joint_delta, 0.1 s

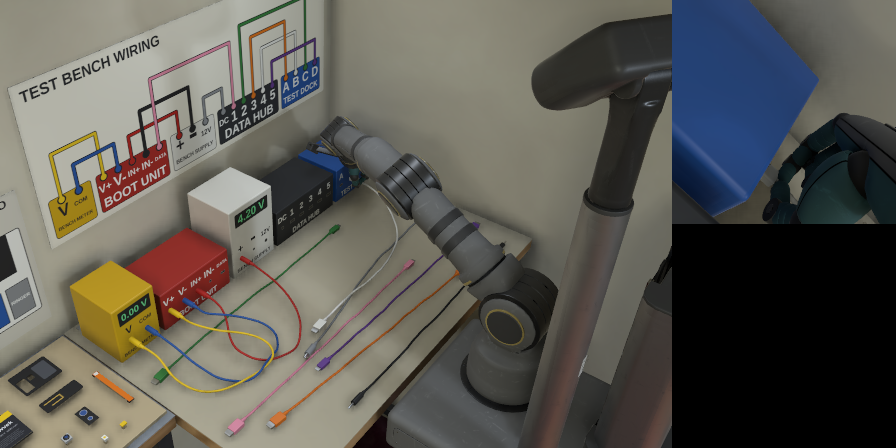R joints 0 57 -38 62 -6 52 74, 570 -290 35, 3 -3 -100, 2 -100 3, 0, tips 14 34 90, 16 45 92, 5 37 53. Torso joints 502. Base. Camera -228 869 995, 48 -64 -61, -79 -61 2

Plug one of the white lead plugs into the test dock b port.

R495475504543493458472500t505521483i505480483m500500500 B500500500
